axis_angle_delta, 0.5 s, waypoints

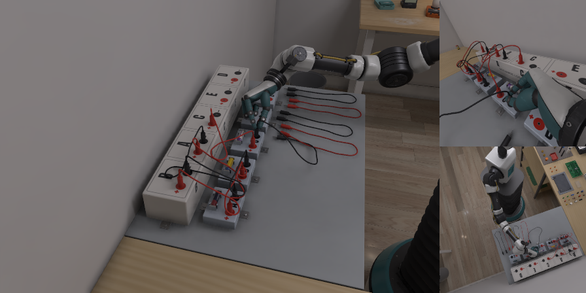R 649 -374 887, 24 68 -69, 97 -22 12, 0, tips 18 37 124, 17 52 126, 7 43 67, -10 40 60, -21 40 54. Base. Camera 1049 501 1576, -24 -74 -63, -95 33 -2

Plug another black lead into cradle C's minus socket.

position: -0.3 0.1 -1.3; rotation: -0.03 0.11 -0.99 7.4; thumb: 0.1 3.0 -1.4; index: 0.6 -3.2 -1.8; middle: 0.0 0.1 -0.4; ring: -0.1 0.2 -0.3; little: 0.0 0.1 -0.3
base: 0.0 0.0 0.0
